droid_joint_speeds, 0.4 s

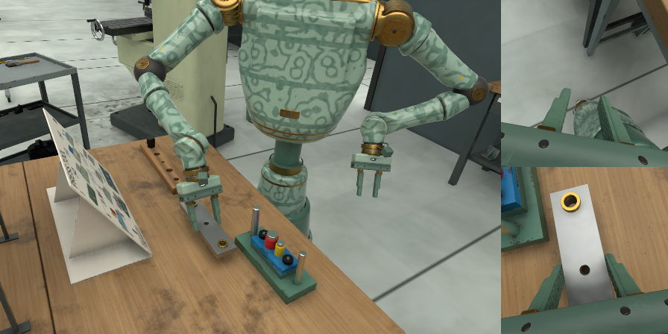R joints 44 40 -81 89 58 -47 -156, 451 -153 48, 34 33 -88, 72 -70 1, 56. L joints -12 64 -65 132 4 -82 -61, 171 279 65, 46 9 -88, 17 -99 -1, 39. Torso joints 512. Base. Camera 1174 89 699, -84 -16 -52, -23 97 8

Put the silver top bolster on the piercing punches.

[0.31, 0.03, 0.06, 0.57, 0.23, -0.68, 0.56, 0.58, 0.00, 0.00, 0.00, 0.00, 0.00, 0.00, 0.00, 0.65, 0.000, 0.000, 0.000, 0.000]
